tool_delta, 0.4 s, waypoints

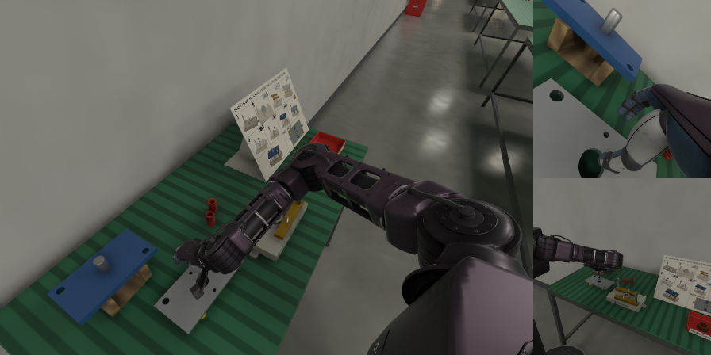R -158 637 319, -7 100 5, -84 -9 53, 52, tips 13 7 104, 20 72 105, 5 72 105, -8 34 55, -18 33 50. Base. Camera 1493, 4 69 72, 100 -5 0

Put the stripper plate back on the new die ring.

R500499530497500499501t500500500i500500500m500500500l500500500
